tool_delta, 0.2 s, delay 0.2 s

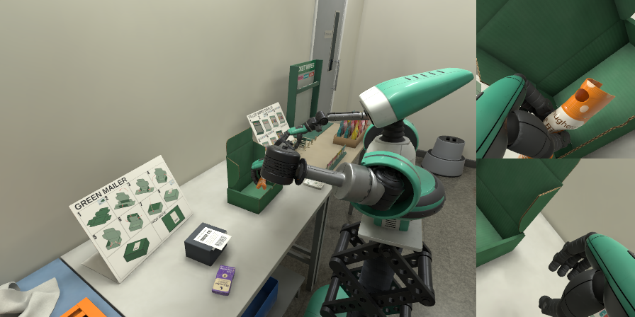R 267 575 1331, -25 97 5, -96 -26 13, 35, tips 15 22 125, 21 71 125, 4 72 125, -12 73 121, -27 74 109. L 100 620 1057, 1 100 -1, 83 -1 -55, 0, tips 15 -30 125, 20 -44 123, 4 -46 125, -13 -47 122, -28 -49 110. Base. Camera 758, 0 43 90, 100 1 0

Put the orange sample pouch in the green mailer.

R500500500500500500499t500500500i500500500m500500500l500500500 L574452534500501505499t500498500i500498501r500500500l500500500 B500500500
